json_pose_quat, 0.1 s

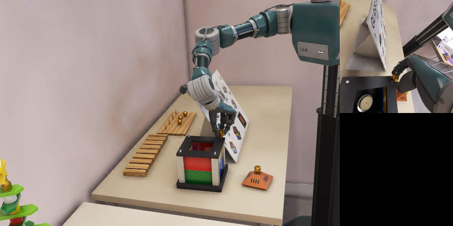R 496 -53 167, 1 0 -100, -98 -21 -1, 17, tips 15 29 124, 24 60 126, 6 62 125, -10 43 56, -22 42 51. Base. Camera 1222 891 714, -45 -81 -36, -85 51 -9
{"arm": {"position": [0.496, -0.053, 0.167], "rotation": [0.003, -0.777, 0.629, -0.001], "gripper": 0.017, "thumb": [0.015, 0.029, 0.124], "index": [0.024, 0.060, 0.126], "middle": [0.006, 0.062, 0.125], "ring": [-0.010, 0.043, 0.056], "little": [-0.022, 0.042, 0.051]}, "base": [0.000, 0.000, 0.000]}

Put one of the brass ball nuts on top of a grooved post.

{"arm": {"position": [0.496, -0.053, 0.165], "rotation": [0.003, -0.778, 0.629, 0.000], "gripper": 0.002, "thumb": [0.017, 0.047, 0.120], "index": [0.022, 0.051, 0.123], "middle": [0.006, 0.053, 0.122], "little": [-0.021, 0.042, 0.051]}}
